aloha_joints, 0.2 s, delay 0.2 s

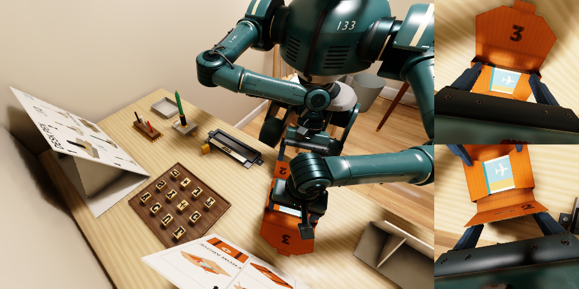R joints 85 1 -100 107 -125 83 95, 375 102 44, 43 13 -90, 28 -96 0, 96. L joints 71 29 -74 80 -100 97 66, 503 142 32, -13 -3 -99, 28 -96 -1, 92. Torso joints 334. Base. Camera 802 174 570, -52 -46 -72, -60 79 -8
[1.244, 0.499, -1.287, 1.397, -1.750, 1.701, 1.144, 0.84, 1.476, 0.011, -1.749, 1.874, -2.180, 1.455, 1.660, 0.87, 0.334, 0.000, 0.000, 0.000]

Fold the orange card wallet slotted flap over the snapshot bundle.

[1.238, 0.500, -1.289, 1.396, -1.747, 1.699, 1.142, 0.84, 1.417, -0.005, -1.720, 1.688, -1.991, 1.411, 1.469, 0.87, 0.333, 0.000, 0.000, 0.000]
